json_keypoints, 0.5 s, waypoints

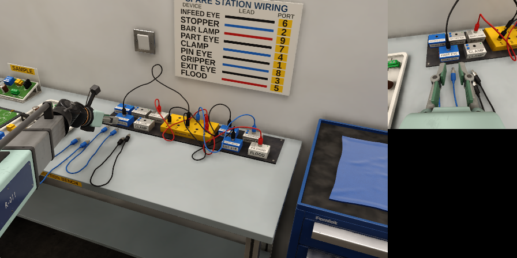R 858 258 69, 86 -8 -50, -9 -100 0, 28. Base. Camera -130 -475 753, 79 33 -52, 39 -92 1
{"arm": {"points": [754.1, 267.6, 128.6, 859.8, 281.4, 68.7, 855.4, 234.0, 68.8]}, "base": [0.0, 0.0, 0.000]}

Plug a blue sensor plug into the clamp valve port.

{"arm": {"points": [753.2, 266.2, 78.7, 858.4, 281.0, 18.1, 854.4, 233.6, 18.1]}}
